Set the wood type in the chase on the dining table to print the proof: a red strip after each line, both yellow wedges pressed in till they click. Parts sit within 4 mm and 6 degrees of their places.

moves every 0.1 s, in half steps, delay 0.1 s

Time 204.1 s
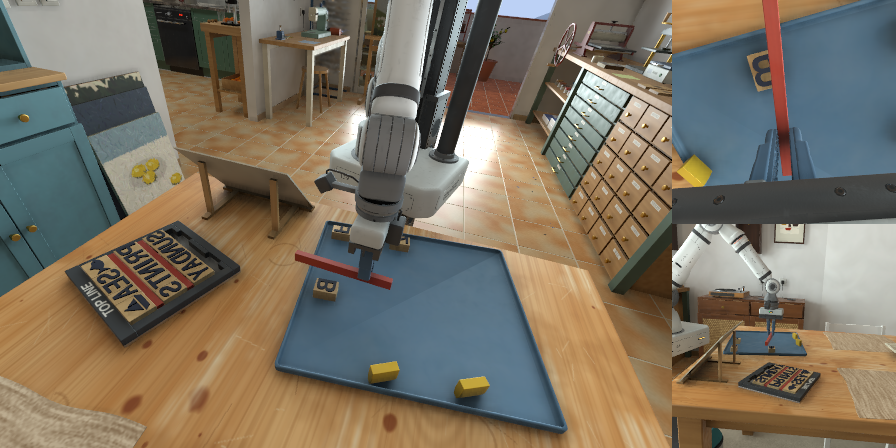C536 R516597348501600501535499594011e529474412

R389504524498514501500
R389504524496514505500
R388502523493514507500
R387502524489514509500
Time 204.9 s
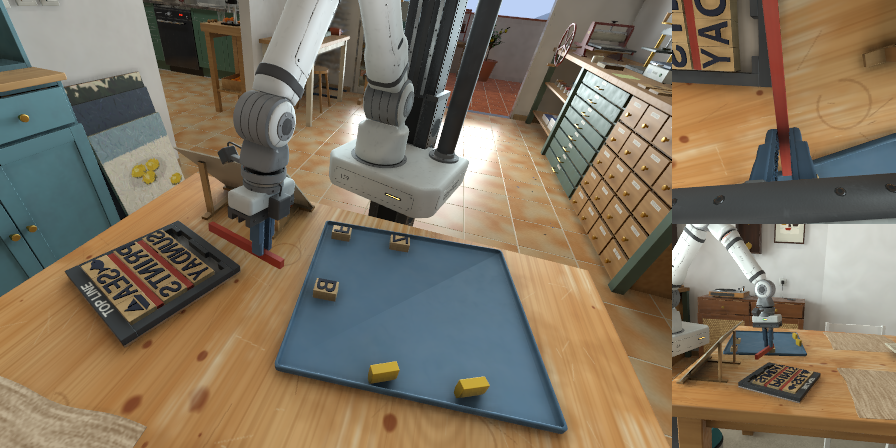C536 R470597359492599491553512584011e509474419

R397514522490512511500
R411520517490510511500
R437522510494508509500
R461522506496506505500
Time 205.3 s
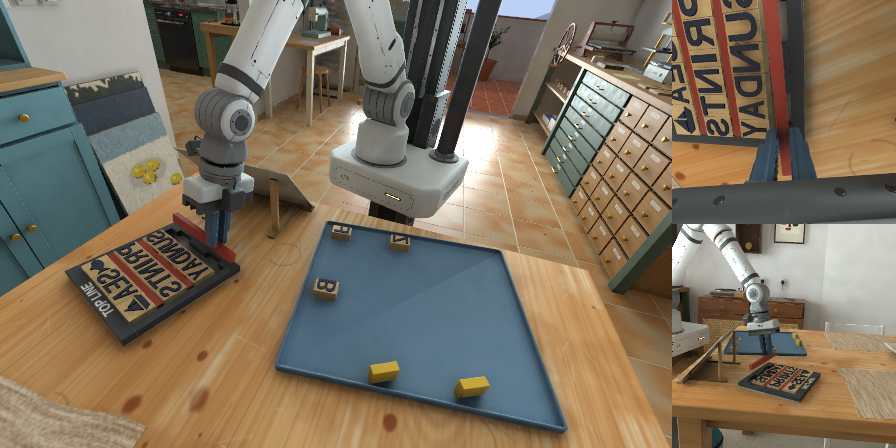C536 R449600364484597484559522578011e500476422

R482514502
hold
hold
hold
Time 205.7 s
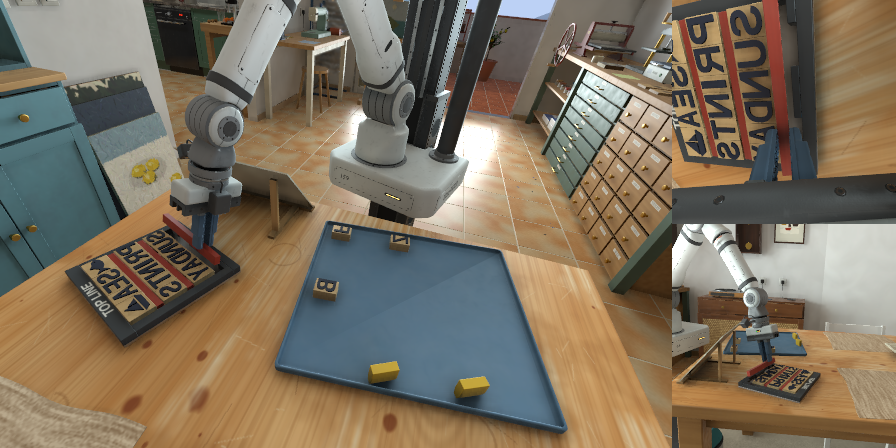C536 R444602365481597483560525576011e497478421

R501514497
R502522496502500499500
R501524494
R499518496
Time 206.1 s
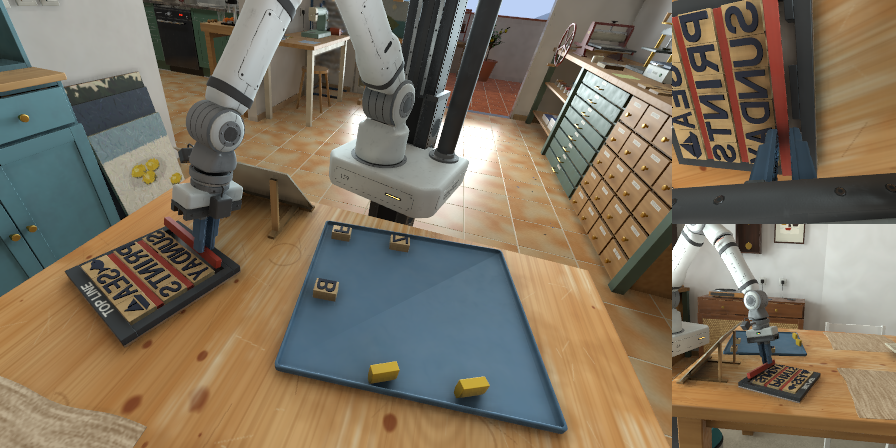C536 R444605365482597483560524576011e496479420

R504510495
R506506494
R504508495499498498500
R501512497497498495500
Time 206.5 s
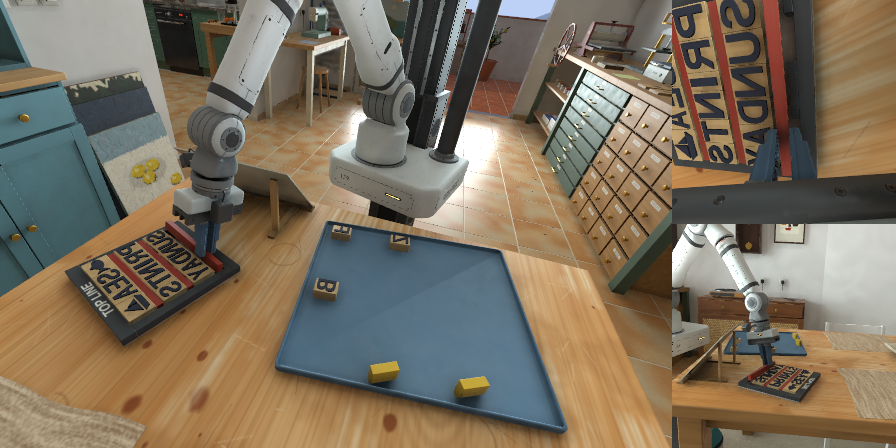C536 R444606364482597483560524576011e496480419

R501514497497498495500
R499510498498500497500
hold
hold
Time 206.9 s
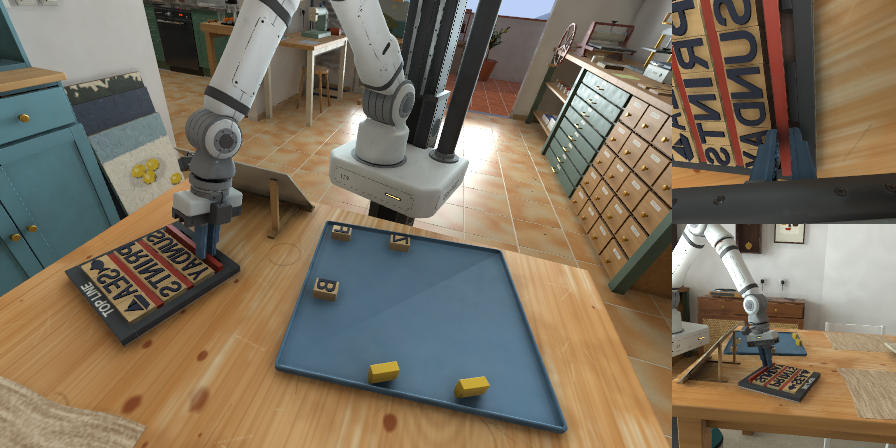C536 R444608365485597481561524576011e494481419

R499504498
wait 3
R501502497500500500510
R501502497500500500504
hold
hold
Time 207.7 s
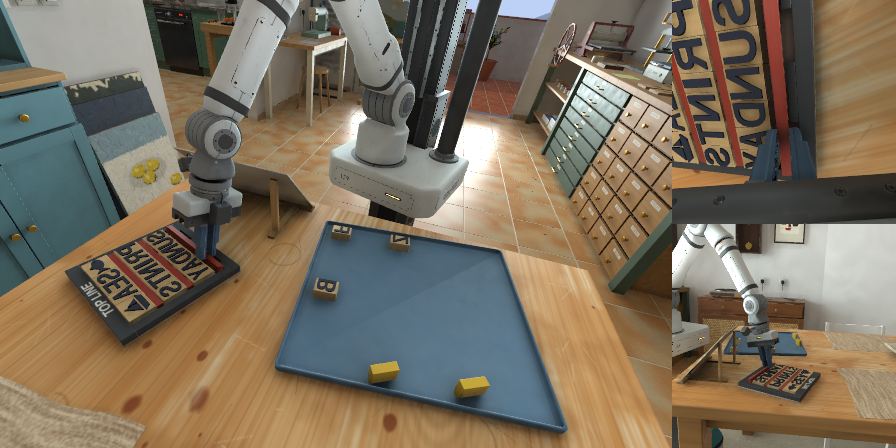C536 R444608364485597481560524576014e494481419

R500500500
R501492502
R503486501
R502484499
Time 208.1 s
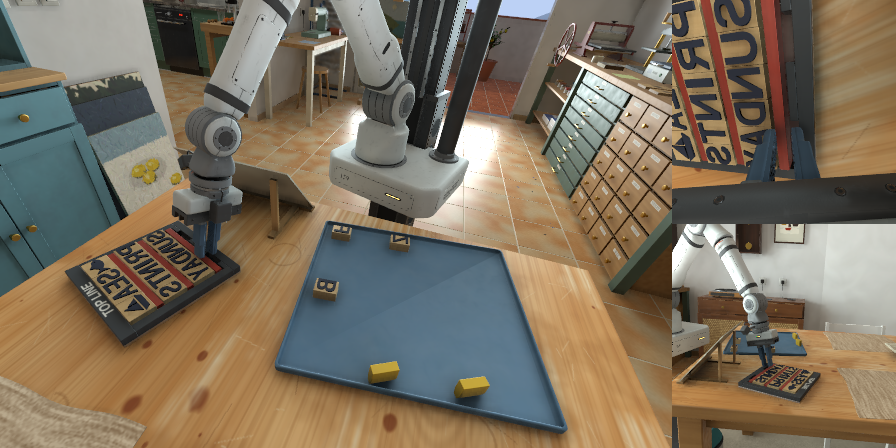C536 R444606365485597481560524576015e494480420

R507486496502498499508
R514484489503494498500
R532482477505490497500
R556486461510484493500
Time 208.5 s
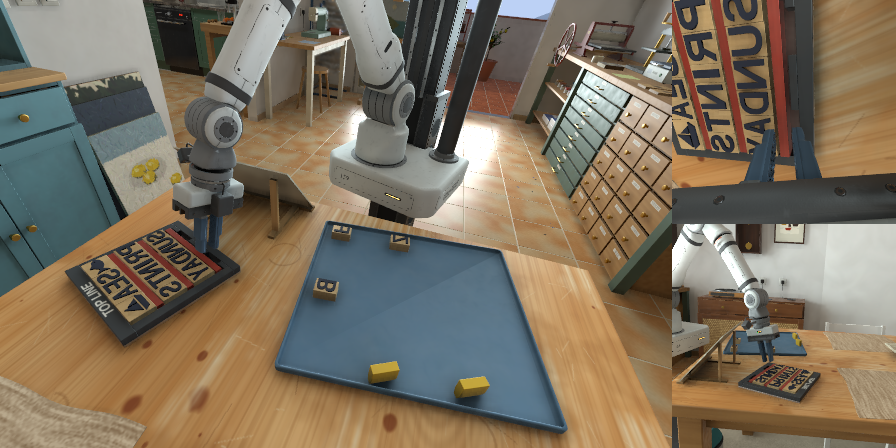C536 R446602364487597482559523578021e497478421

R576494448515478490500
R589500439517472489500
R596502435520470490500
R601502435521470491500
